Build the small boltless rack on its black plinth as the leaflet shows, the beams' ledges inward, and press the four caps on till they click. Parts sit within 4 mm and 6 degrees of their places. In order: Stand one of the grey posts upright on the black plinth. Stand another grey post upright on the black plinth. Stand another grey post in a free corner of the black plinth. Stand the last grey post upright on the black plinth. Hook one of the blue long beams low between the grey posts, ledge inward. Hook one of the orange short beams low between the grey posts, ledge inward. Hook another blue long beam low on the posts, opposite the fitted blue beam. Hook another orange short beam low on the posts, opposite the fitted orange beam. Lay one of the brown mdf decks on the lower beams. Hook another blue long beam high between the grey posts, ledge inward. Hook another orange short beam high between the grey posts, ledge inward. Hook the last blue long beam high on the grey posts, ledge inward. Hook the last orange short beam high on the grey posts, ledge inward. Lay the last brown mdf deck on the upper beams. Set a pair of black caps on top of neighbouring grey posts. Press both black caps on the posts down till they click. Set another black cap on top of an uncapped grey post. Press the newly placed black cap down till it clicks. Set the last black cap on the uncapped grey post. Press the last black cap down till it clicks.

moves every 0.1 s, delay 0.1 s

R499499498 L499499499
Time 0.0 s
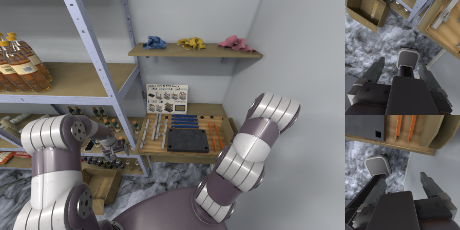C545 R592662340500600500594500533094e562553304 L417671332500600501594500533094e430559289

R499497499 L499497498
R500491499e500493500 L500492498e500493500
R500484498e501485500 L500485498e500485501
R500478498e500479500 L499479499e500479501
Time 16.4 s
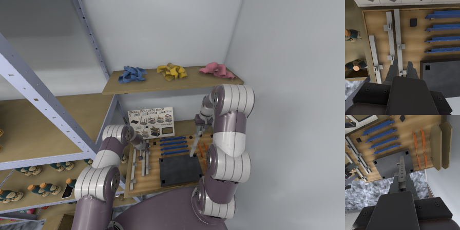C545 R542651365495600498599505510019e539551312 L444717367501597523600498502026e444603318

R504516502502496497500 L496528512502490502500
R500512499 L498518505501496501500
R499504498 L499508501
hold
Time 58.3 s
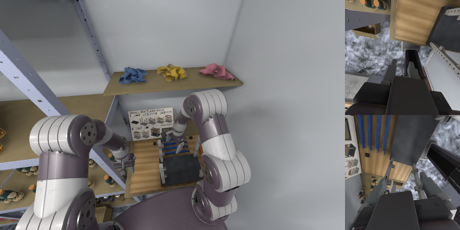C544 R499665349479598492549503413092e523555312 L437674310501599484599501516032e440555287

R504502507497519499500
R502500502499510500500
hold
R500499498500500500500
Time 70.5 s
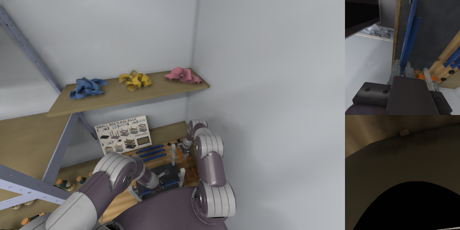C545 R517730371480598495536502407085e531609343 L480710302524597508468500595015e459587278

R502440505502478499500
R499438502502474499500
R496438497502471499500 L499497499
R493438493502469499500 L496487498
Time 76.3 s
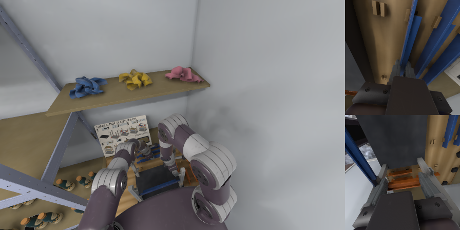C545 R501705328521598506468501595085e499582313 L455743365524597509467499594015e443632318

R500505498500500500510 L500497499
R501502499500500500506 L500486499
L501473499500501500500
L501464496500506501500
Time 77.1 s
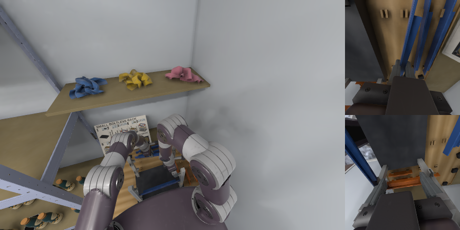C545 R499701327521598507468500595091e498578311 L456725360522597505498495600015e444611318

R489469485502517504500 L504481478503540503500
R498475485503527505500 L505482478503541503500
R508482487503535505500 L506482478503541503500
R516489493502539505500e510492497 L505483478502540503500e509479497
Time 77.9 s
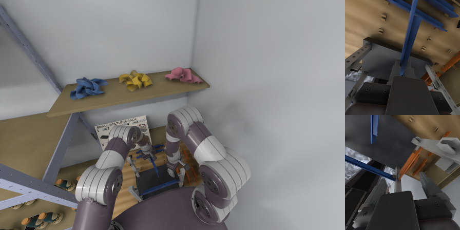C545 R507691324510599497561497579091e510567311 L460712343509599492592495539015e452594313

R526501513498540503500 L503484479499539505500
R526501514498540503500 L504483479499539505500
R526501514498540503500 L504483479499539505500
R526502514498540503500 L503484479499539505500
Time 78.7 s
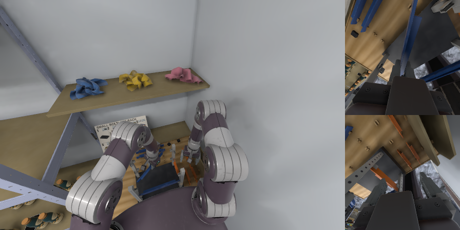C545 R526695336490599488597507478091e531571323 L463700328485599494576507435015e463580304

R511531497497540500500 L507490490493533503500
R510537493496540500500 L509496500493527503500
R509540490496540500500 L509503508494520503500
R507544490496537500500 L505510512496511502500
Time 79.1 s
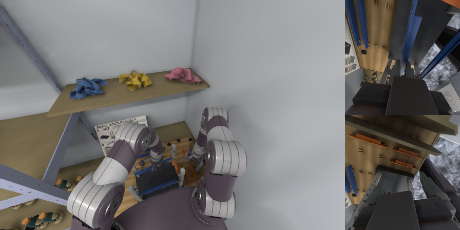C545 R532712335482598491561504421091e541588328 L467698327477597492536501407015e469579302

R505545491497532500500 L501514511498505500500
R501539493498520500500 L498510506
R498530495499509500500 L498503501501500500500
R497516496
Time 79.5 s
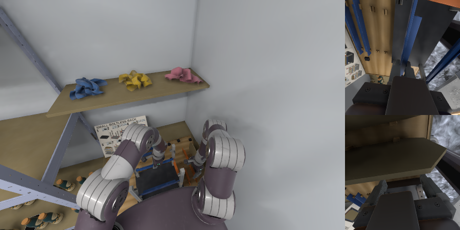C545 R533729333479597493533500405091e544604328 L467702330476597492532500405015e470584304

hold
hold
hold
hold
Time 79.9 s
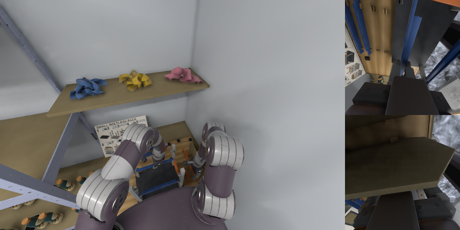C545 R533730333479597493533501405091e544606328 L468702330476597492532500405015e470584305

hold
hold
hold
R497509499 L499501500500502500500
R495518499 L499503503499503499500
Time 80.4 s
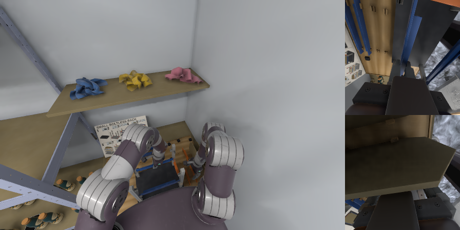C545 R533731333479598493533501405091e544606327 L468702330476597492532500405015e470584305

R494520498 L499503506499503499500
R495517499 L497502507500503500500
R495516498 L496501505
R496514497 L496501502501501500500
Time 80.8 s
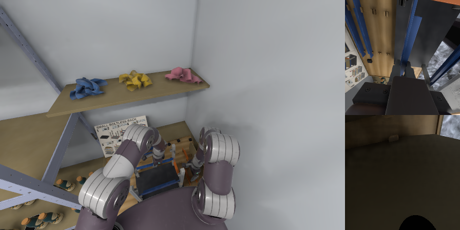C545 R530740332479597493533500406091e542616327 L467704333476597492528499404015e469586306

R498508498 L496500500
R499502499501501500460 L496499499500499500500
R499499498501501500460 L497499501500497500500
R499499498500500500460 L497500503500496500500
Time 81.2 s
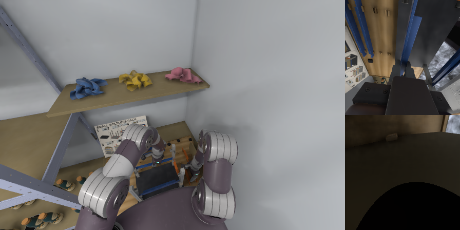C545 R530743332479598494532501405085e541618327 L465704334476597492529499404015e468587307

R499499499500500500490 L498500502500497500500
R499499500500500500490 L499500501500498500500
R500499499500500500490 L500501500
L500503500
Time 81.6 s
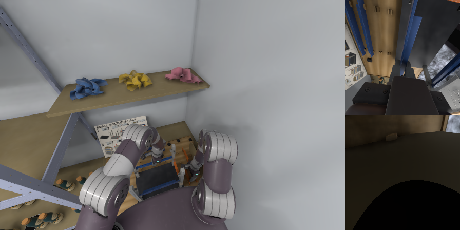C545 R530743332479597493532501405085e541618327 L465705335477597491532499405015e468588308

L500505499
L500506498
L499504498
L499502499
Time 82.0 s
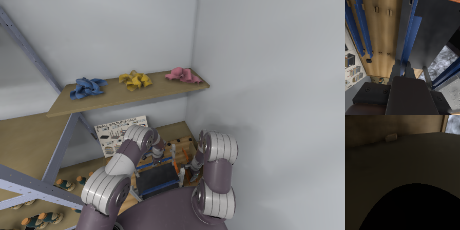C545 R530743332479597494532501405085e541618327 L465707335477597491532499405015e468590308

hold
hold
hold
R499485499 L500502498
R499470499 L500506498
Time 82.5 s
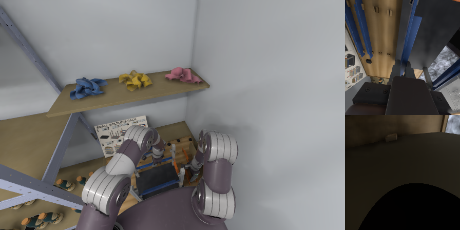C545 R530743332479597493532501405085e541618327 L465707336477597491532499405015e468590309

R501458501500499500500 L499506498
R502451503 L499503499501500500513
R502443504500498500500 L499501499
R501439504499497500500 L499500498500500500500
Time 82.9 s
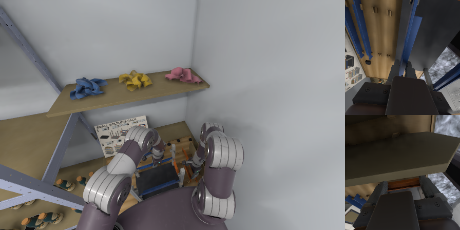C545 R530727333479598494533501406085e542602326 L465710336477597491532499405028e468592309

R497437501499496500500
R493437498499496500500 L500497499
R489437496499497500500 L502487500
R487437494499497500500 L504475499500499500500
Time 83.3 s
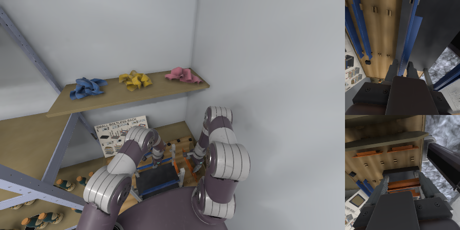C545 R530701334480598493537502407085e540577324 L465710335477597491532499405028e468592309

R485438493499497500500 L501468494501494499500
R484439493499497501500 L494466485502488499500
R481443492499497501500 L483466474502481499500
R477448491 L474468465502474498503
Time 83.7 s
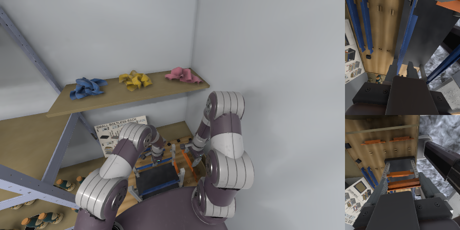C545 R524675332480598492541501409085e535554311 L465698333478597491541501409028e467582305

R471459491 L467471460502470498500
R466472490 L463474458502468498500
R460489489 L460478460502467497500
R455503488500502501500 L457483463501466496500
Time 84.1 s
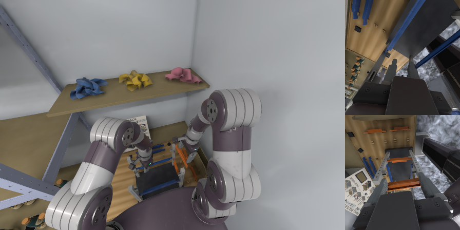C544 R513658329480598492542501409085e530544296 L453685318486598487574502433031e456566296

R450516486500503501500 L452490467501466496500
R447525485500503501500 L448497471501468497500
R447531485500503502500 L446502473500469497500
R448534485500503502500 L446505473500469497500
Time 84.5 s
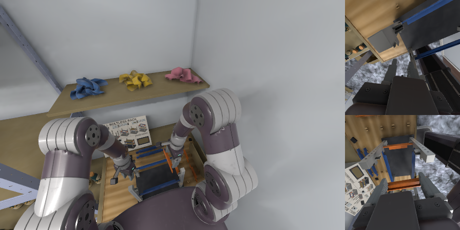C544 R493664323480598492540500408085e520547299 L434681305499599487597498475031e438558288

R450535485500503501500 L448507473499470498500
R451535485500503501500 L451507473498472499500
R452536485500503502500 L461505478498477500500
R454537486500503502500 L473504484498484501500
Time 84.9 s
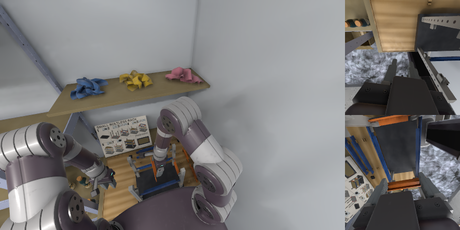C544 R469681316480598492535500406085e498562304 L410684292510599488597493523031e416561280

R461535487 L486502492499492501500
R467532490 L496500497499497501500
R477526493500501501500
R486519495
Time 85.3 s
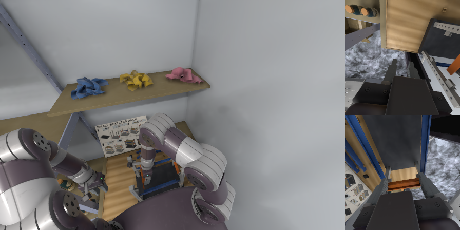C544 R453696312479597492533500406085e485576304 L405685289511599488594493533031e413562280

R493510497
R498503498501500501500
R501499499
hold
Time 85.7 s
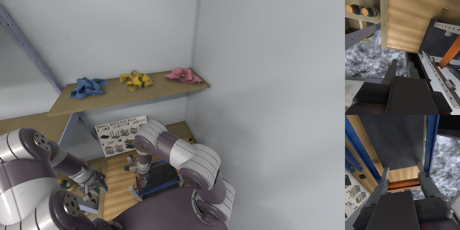C544 R450700311478597493533501405085e484579302 L405685289511599487594494533031e413562279

hold
hold
hold
hold
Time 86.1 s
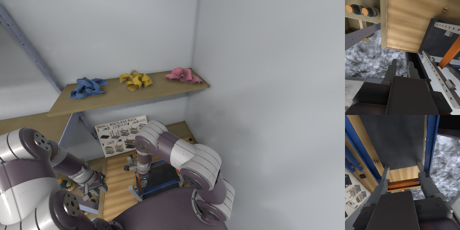C544 R450700311478597493532501405085e484579303 L404685289511599487594494533031e413562279

L502499499
R503499500 L503499500
hold
hold
hold
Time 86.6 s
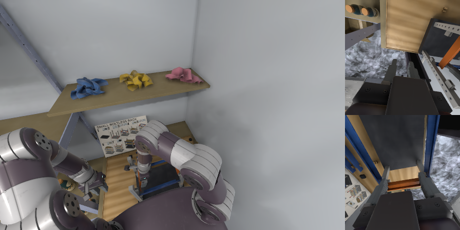C544 R450700311478597493532501405085e484579303 L405685289511599487594494533031e413562280

hold
R500499497499497500500
R498500496499494499500
R495501496500494499500
R493502497500495500500
